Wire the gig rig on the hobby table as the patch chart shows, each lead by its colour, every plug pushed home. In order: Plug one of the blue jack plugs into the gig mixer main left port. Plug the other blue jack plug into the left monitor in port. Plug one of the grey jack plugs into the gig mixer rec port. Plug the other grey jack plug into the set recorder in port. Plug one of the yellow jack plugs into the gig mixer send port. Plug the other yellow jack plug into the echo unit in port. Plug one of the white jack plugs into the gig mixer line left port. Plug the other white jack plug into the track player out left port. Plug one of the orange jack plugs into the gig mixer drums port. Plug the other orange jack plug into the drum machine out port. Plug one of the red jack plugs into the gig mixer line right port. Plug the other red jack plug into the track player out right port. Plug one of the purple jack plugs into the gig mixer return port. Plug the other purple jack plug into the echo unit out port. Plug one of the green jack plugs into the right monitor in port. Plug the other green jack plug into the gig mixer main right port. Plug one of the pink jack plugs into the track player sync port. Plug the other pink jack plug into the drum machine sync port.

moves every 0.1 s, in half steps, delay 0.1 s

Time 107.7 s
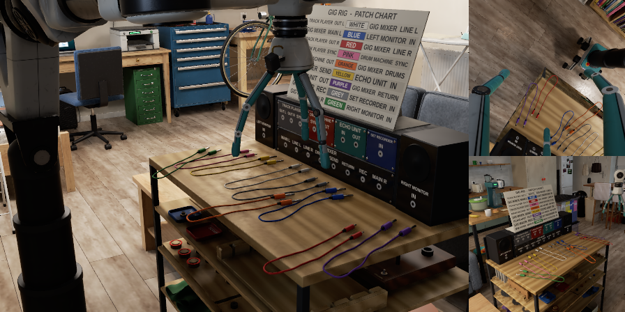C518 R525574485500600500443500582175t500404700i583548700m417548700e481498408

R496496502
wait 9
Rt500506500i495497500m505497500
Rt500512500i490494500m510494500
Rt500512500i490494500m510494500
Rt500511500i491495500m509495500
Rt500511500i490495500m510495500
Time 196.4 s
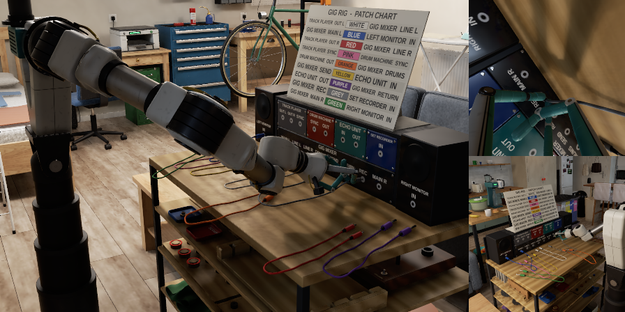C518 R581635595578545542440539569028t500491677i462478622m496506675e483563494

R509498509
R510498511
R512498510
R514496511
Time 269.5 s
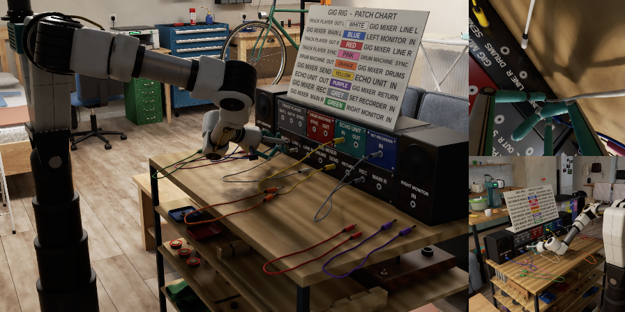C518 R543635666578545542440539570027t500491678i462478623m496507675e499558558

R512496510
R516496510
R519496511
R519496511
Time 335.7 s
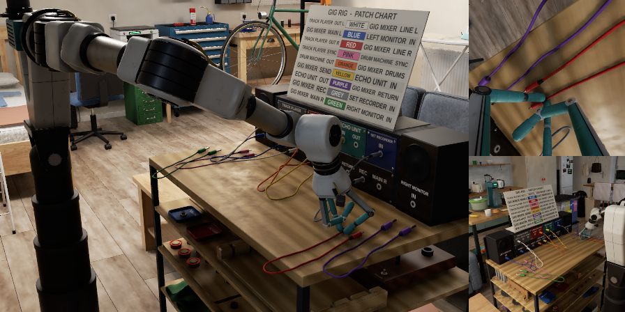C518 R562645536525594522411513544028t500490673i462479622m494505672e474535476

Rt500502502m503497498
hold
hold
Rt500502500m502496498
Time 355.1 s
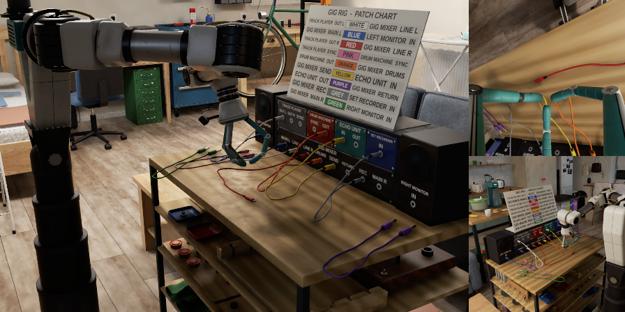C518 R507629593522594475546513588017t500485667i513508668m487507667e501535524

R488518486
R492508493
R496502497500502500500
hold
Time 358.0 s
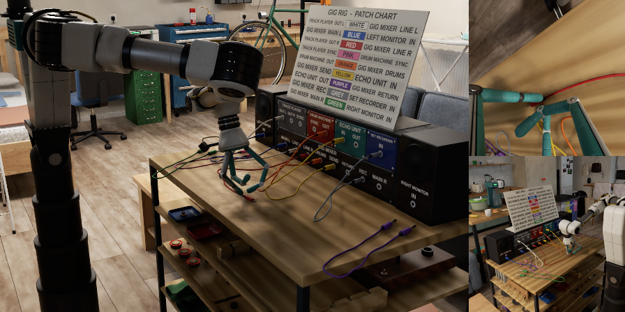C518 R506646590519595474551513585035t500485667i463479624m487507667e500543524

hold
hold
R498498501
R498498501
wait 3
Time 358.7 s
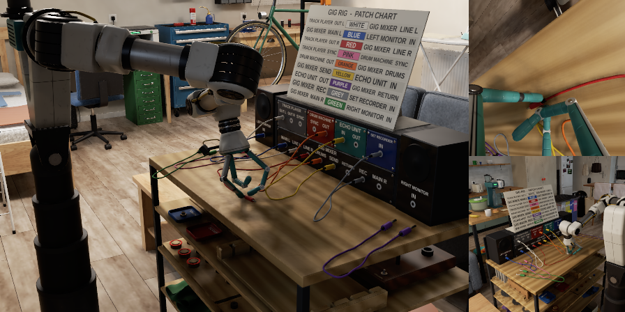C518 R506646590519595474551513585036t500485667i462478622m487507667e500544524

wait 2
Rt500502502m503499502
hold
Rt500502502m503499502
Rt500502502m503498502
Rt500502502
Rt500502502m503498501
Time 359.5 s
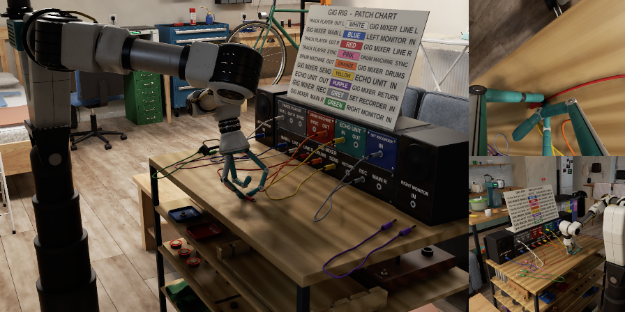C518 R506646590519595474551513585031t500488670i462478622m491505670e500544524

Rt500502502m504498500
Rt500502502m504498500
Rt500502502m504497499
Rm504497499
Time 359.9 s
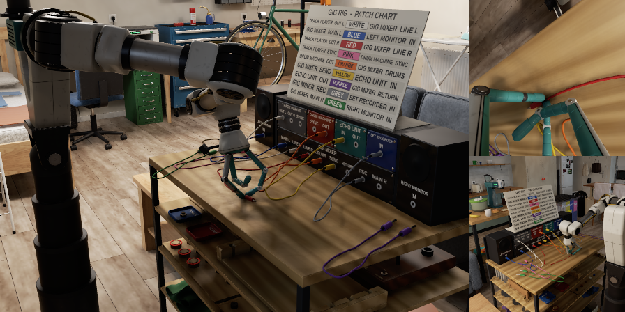C518 R506646590520595474551513585028t500489672i462478622m494504672e500543524

Rt500502502m504497498
hold
hold
Rt500502500m502496498
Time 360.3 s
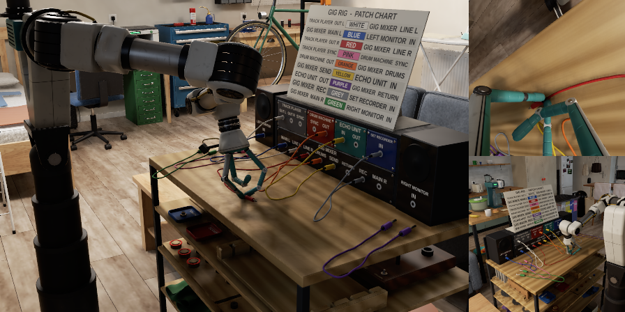C518 R506645590520595474551513585028t500489674i462478622m496504672e500543524

hold
Rm501496498
hold
hold
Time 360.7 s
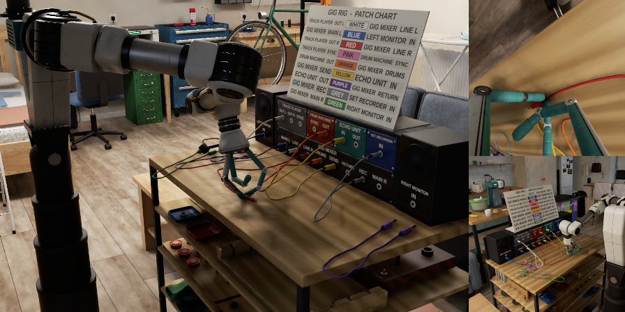C518 R506645590519595474551513585028t500489674i462478622m496504672e500543524

hold
R498502501
R498494501
R498486501
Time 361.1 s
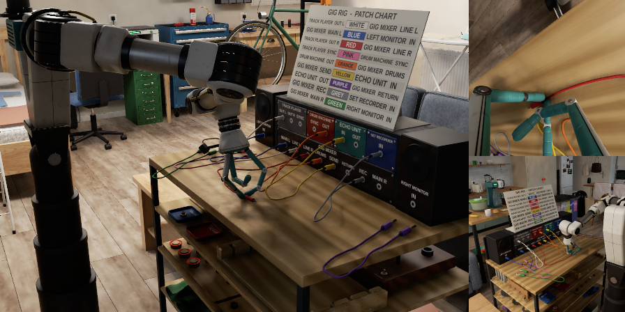C518 R506645590519595474551513585028t500489674i462478622m496504672e500543524

R500468500
R501448502500496500500m501497499e501470488
R504426507500488500500t500503499e502458490
R509412513500478500500e501450484
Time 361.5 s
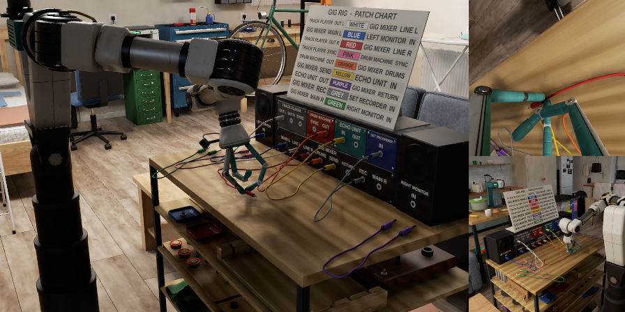C518 R507639590520595475549513586028t500489674i462478622m495504673e500539523

R514406520500470500500m501496498e500450487
R520404526500462500500e499450489
R522410538500458500500
R521420554500454500500
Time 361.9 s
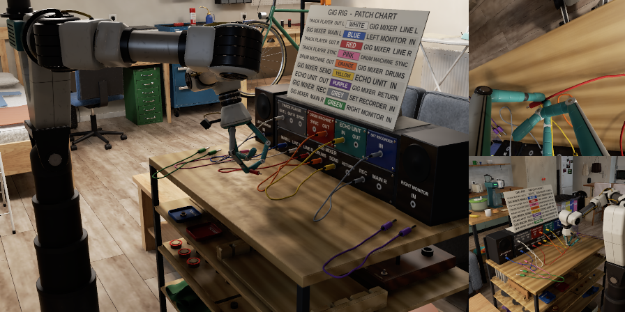C518 R511622595525595480529512595028t500490674i462478622m495504673e500531521

R520432570499454498500
R519442585499454498500
R518446592499454498500
R519448594502454499500
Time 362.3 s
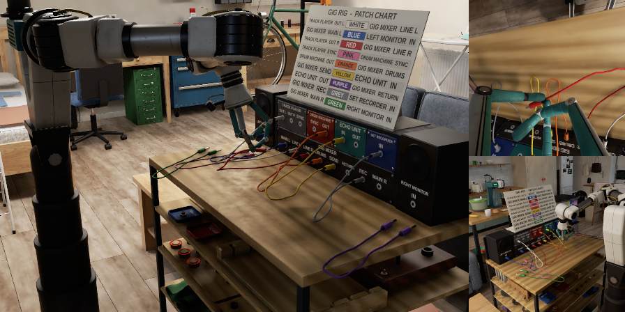C518 R514614607529595486507513599028t500490674i462478622m495504673e502526528

R519450594502452499500
R517452595502452499500e504474547
R516460597502452499500e503476550
R512470599502454499500e502480553
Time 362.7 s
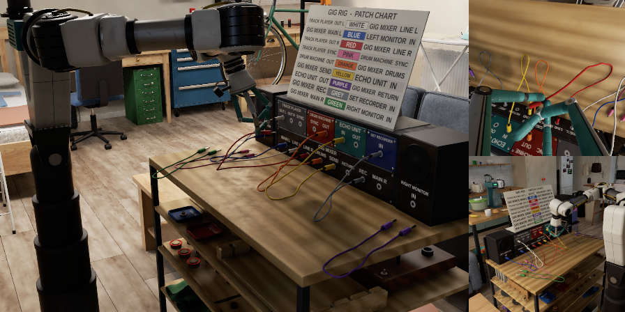C518 R518607623532595495480512597028t500490674i462478622m495504673e502522537

R509484601502454499500
R506496605502454499500
R503504606502452499500
R503510606502452499500
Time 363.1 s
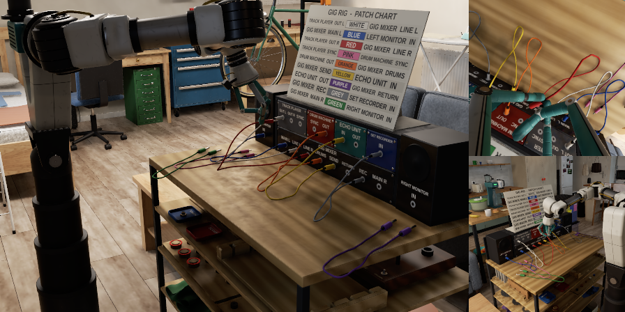C518 R519605640532595503456512589028t500490674i462478622m495504673e503521548

R502516605504454498500
R503522602504454498500
R506528591502460499500e494520555
R512532577502466499500e494520550
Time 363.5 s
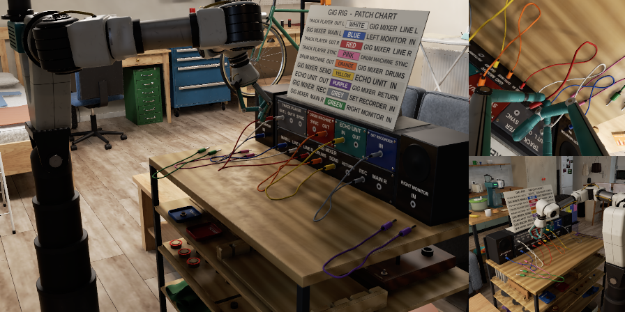C518 R520609657530595512435511575028t500490674i462478622m495504673e502525558

R524526560502476499500
R534522545
R543512536
R547508530
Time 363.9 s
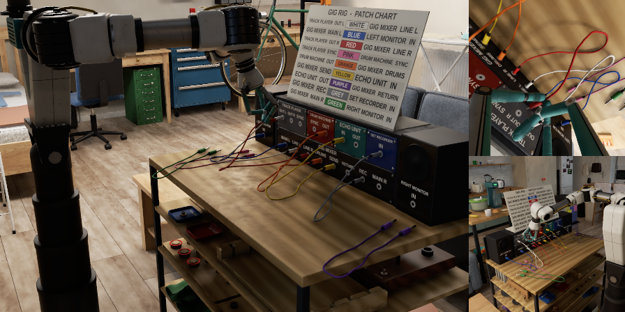C518 R526613667528595515427511568028t500490674i462478622m495504673e501527565

R540504525
R530502519
R517502511
R507500505
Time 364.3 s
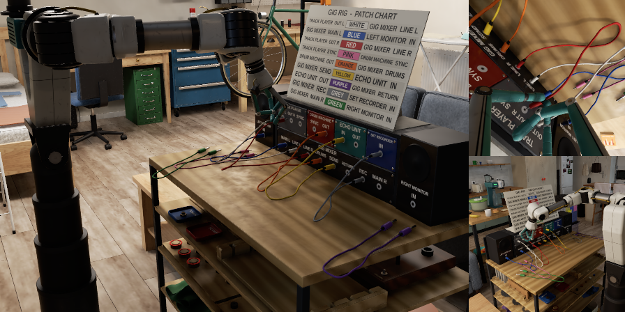C518 R532614670529595516427511568028t500490674i462478622m495504673e500529568

hold
hold
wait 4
R501498502496494502500
R504498503494490505500
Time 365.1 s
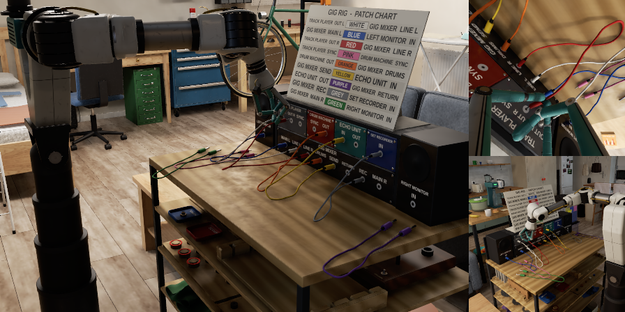C518 R532614670529594516427511568028t500490674i462478622m495504673e500529569

R507500505490486507500
R509500504489486510500
R509498504492488506500
R507498505
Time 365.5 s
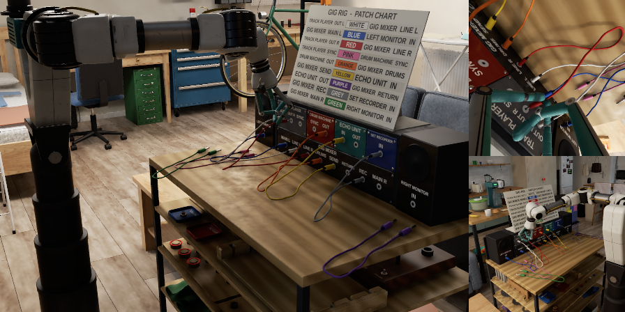C518 R533615670523597513421511561028t500490674i462478622m495504673e499529572

R505496506
R507496505
R505498504
R505498504
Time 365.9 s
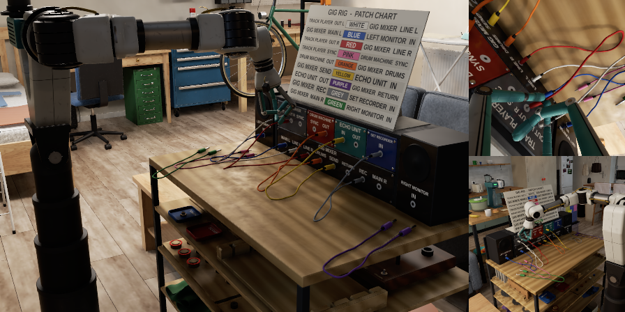C518 R534615671522597512420511560028t500490674i462478622m495504673e499529573

hold
hold
hold
hold
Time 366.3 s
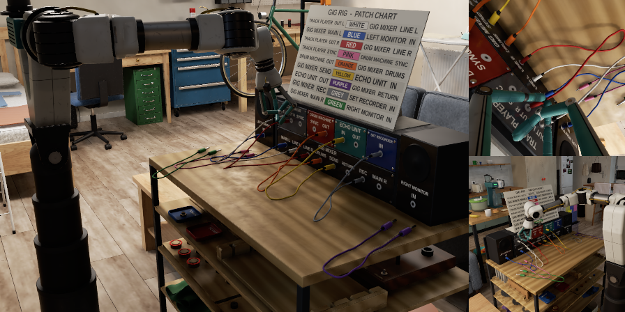C518 R535615671523597512421511560028t500490674i462478622m495505673e499529574

R501498502
R504498503
R505498504
R506498504
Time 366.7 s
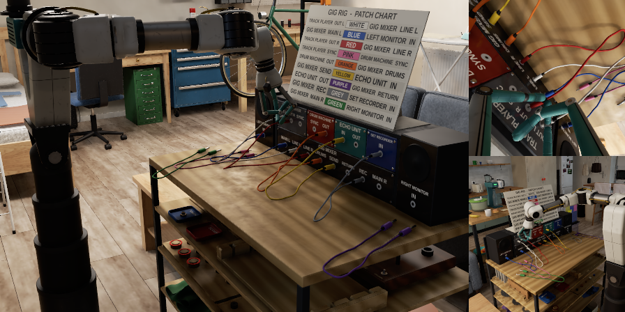C518 R535615671523597512421511560027t500490674i462478622m495505672e499529574

hold
hold
R502496504
hold
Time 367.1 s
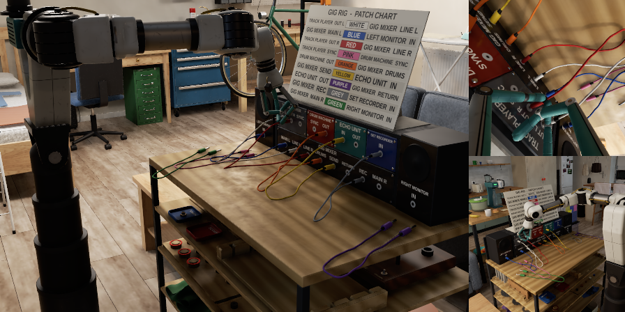C518 R536615671523597512420511560027t500490674i462478622m495505673e499529574

R499496503t500501500
hold
Rm501498499
R498496501t500500499m500500501
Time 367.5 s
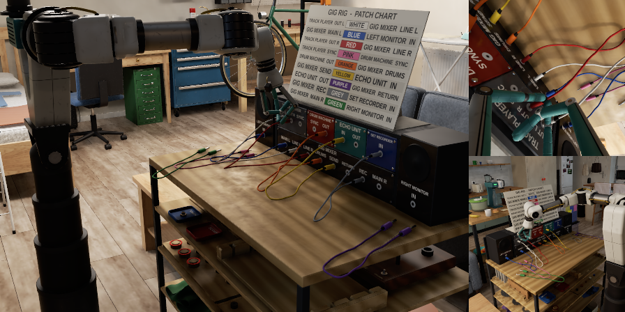C518 R536615672523597512420511560028t500490674i462478622m495505673e499529574

Rt500499500i501500501m499500500
R496494500t500498500i502501501m498501500
R492492497500502500500t500497500m497501499
R487490497501502497500i504503504m497501499
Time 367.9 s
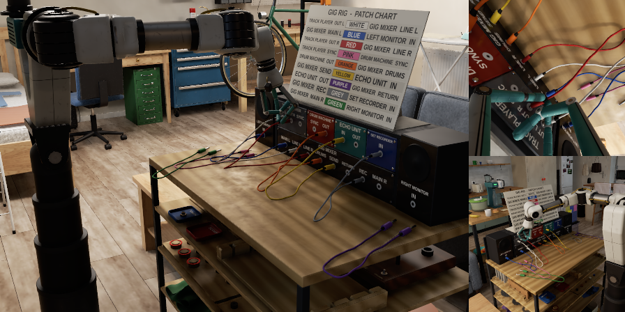C518 R536615672523597512421511560029t500488674i463479623m493506673e499529574

R487492497504504494500t500496497i522513526m495501497
R488498499506506490500t500496496i528516532m494502497
R491502500508506489500t500498496i531517530m496501497
Rt500500497i526514519m498500498
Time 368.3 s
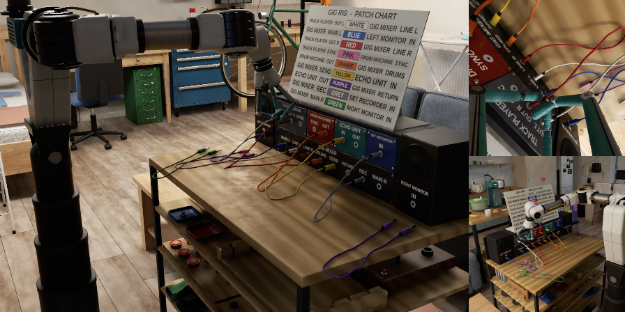C518 R535614671527595514423513562015t500484670i491495655m487508669e499529571

Rt500501498i519511511
Rt500501499i512507506
Ri506504503
Ri503502501
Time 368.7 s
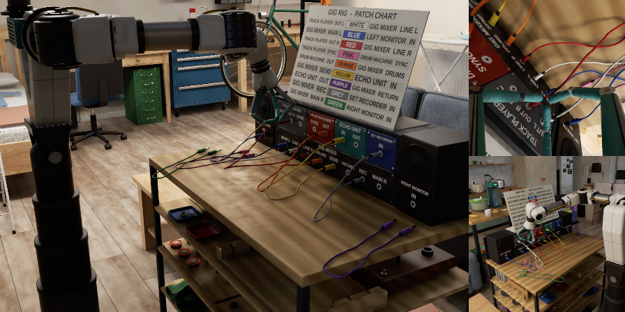C518 R535614672529595515424513563015t500485668i510506667m487507668e500529571

Ri494496503
hold
Ri488493492
Ri488493491
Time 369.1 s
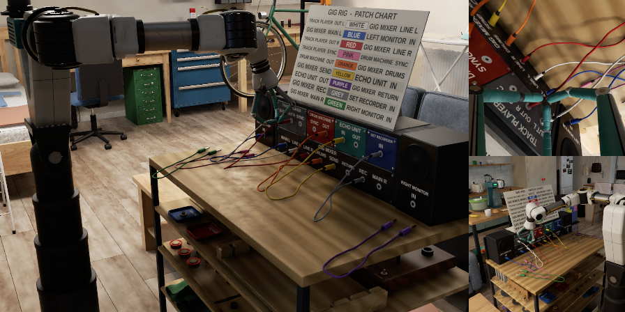C518 R535614671529595515423513563009t500485668i503502668m487507668e500529571

Ri488493491
Ri489494490
Ri490494490
Ri490495489
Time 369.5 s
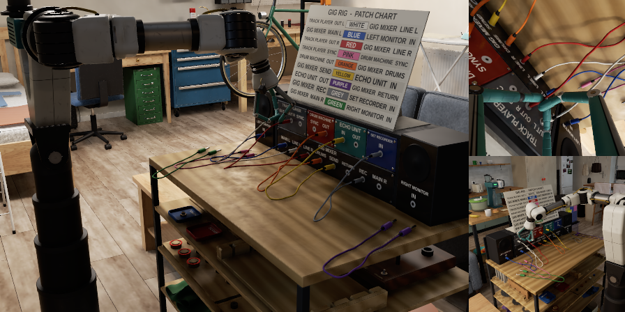C518 R535614671529595515423513563016t500485668i488493653m487507668e500529571

Ri491495489
Ri491495489
Ri492495488
Ri493496490
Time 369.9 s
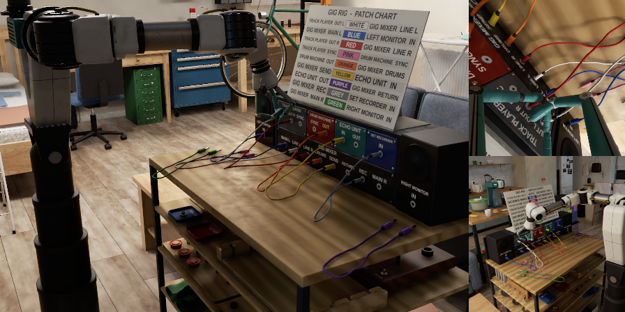C518 R535614671529595515423513563026t500485668i476486637m487507668e500529571

Ri493496492
Ri493496493
Ri494496494
R498500501i497498497
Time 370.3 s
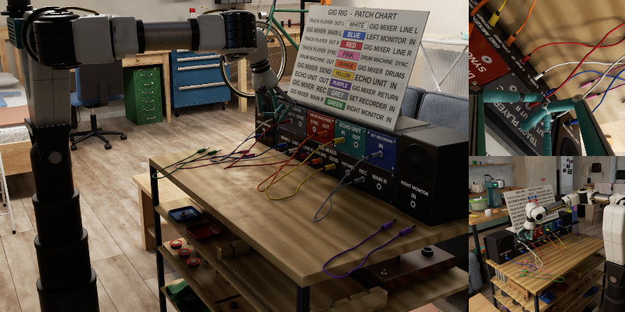C518 R535614671529595515423513563032t500485668i468481629m487507668e500529571

R498502501i497498497
R501506502i497499497
R502508504500502500500i497499497
R505508504i497499497
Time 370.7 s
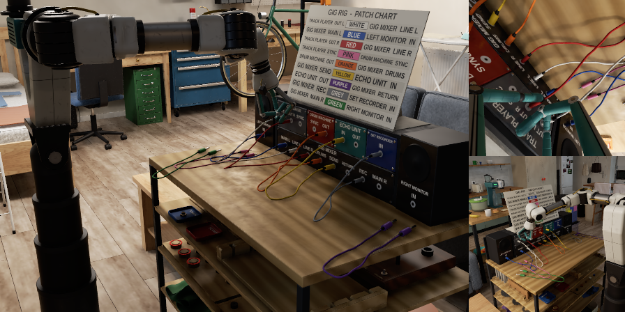C518 R535615672529595515424513563034t500485668i465480626m487507668e499530571

Ri498498497
R502502504
hold
hold
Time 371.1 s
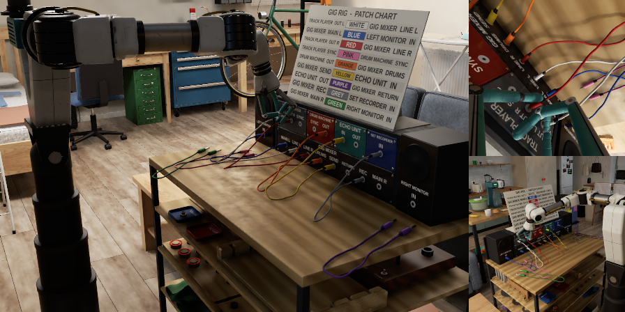C518 R536616672529595515424513564036t500485668i463478623m487507668e499531572

hold
Rt500502502m503498502
hold
Rt500502502
Rt500502502m503499501
Rt500502502m503498501
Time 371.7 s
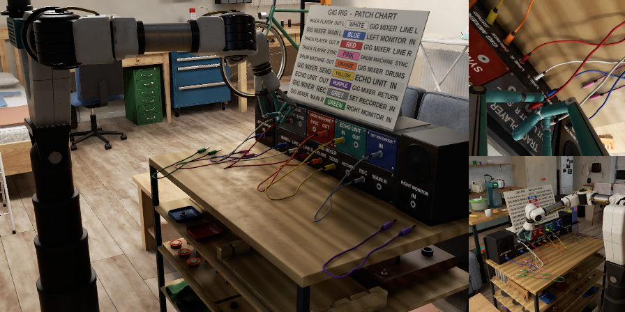C518 R536616672529595515424513564032t500488670i463478623m490505670e499531572

Rt500502502m503498501
Rt500502502m504498500
Rt500502502m504498499
Rt500502502m504498499
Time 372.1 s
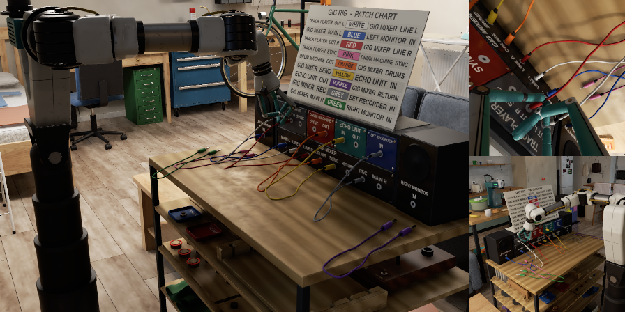C518 R536616672529595515424513564029t500489673i463478623m493504671e499531572

Rt500502502m504497499
hold
Rt500502501
Rt500502502
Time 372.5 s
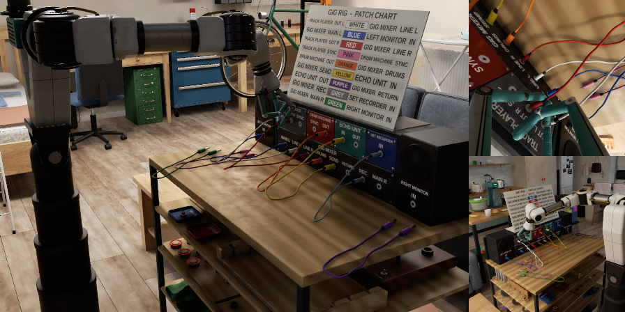C518 R536616672529595515424513564028t500489676i463478623m495504672e499531572

hold
R498498501502500495500
R497498499504498487500e503496485
R496496497509496478500
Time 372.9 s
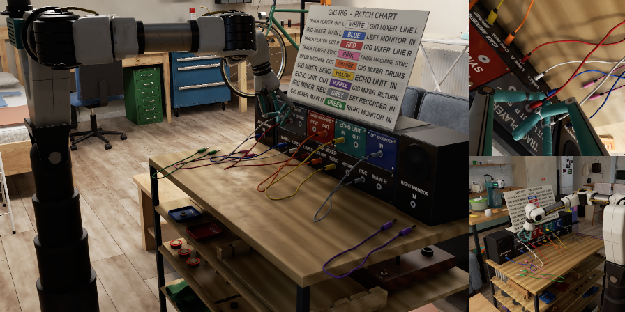C518 R536616672530594516424513564028t500489678i463478623m495504672e499530571

R495494496512494471500
R494494496516494465500
R494492496517494462500
R492494497518494461500
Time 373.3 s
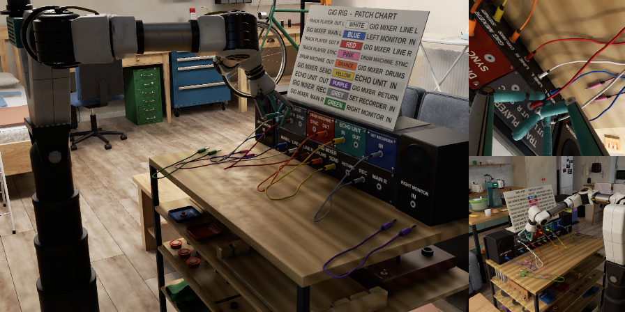C518 R537615672544587523425522563028t500489678i463478623m495504672e501531565

R492496497518496461500
R495498498520496460500
R496498500520498460500
R496500500520498460500e499544485
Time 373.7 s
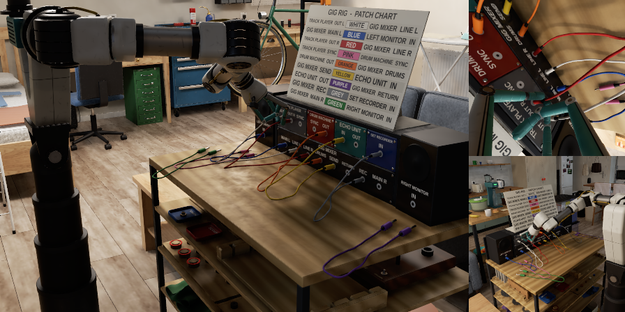C518 R538614672561573532430531564028t500489679i463478623m495504672e501537561

R496498502520500460500
R496500502521500462500
R496498502519500468500
R496500502514498475500
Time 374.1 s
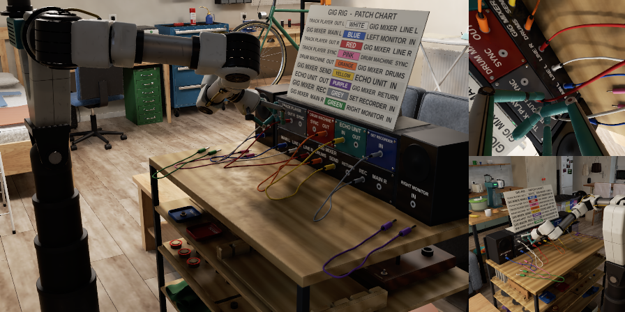C518 R538613672574554539437537568028t500489679i463478623m495504672e501544560

R496498502
hold
hold
hold
